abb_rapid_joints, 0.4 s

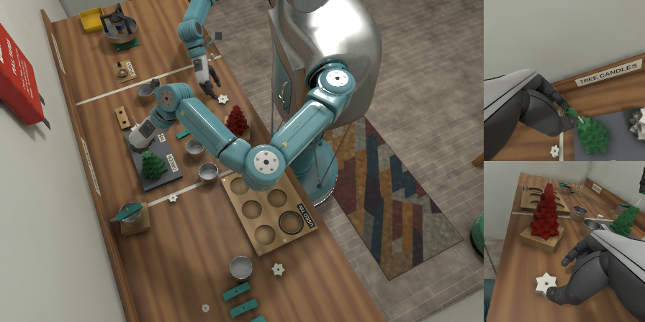R joints 71 47 -73 119 95 -57 3, 367 -61 59, -42 17 -89, 39 92 0, 28, tips 15 17 124, 15 76 125, 7 44 73. L joints 99 41 -77 101 52 -87 93, 626 198 179, 13 -22 -97, -85 -52 0, 5, tips 15 -34 124, 15 -62 125, 7 -45 62. Torso joints 222. Base. Camera 473 770 1017, -11 -47 -87, -97 24 0
T_ROB_R: MoveAbsJ [71.4,47.4,-72.6,119.4,94.6,-57.2,3.4], vmax, fine, tool0;
T_ROB_R: g_MoveTo 28.1;
T_ROB_R: Set_thumb [15.1,16.8,124.1];
T_ROB_R: Set_index [15.0,76.3,125.3];
T_ROB_R: Set_middle [6.6,43.5,73.5];
T_ROB_L: MoveAbsJ [98.6,41.3,-77.5,100.7,52.4,-87.0,93.0], vmax, fine, tool0;
T_ROB_L: g_MoveTo 4.7;
T_ROB_L: Set_thumb [15.3,-33.9,123.7];
T_ROB_L: Set_index [15.3,-62.5,125.1];
T_ROB_L: Set_middle [6.7,-44.7,62.4];
Set_torso [221.9];
Set_base [0.0,0.0,0.0];

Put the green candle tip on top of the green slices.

T_ROB_R: MoveAbsJ [66.9,47.4,-75.0,120.4,89.1,-53.2,3.8], vmax, fine, tool0;
T_ROB_R: g_MoveTo 28.4;
T_ROB_R: Set_thumb [15.1,16.2,123.9];
T_ROB_R: Set_index [15.0,76.8,125.2];
T_ROB_R: Set_middle [6.6,44.1,74.0];
T_ROB_L: MoveAbsJ [97.3,40.0,-78.0,99.9,50.8,-86.2,94.0], vmax, fine, tool0;
T_ROB_L: g_MoveTo 0.0;
T_ROB_L: Set_thumb [16.3,-42.0,121.7];
T_ROB_L: Set_index [16.6,-54.4,122.8];
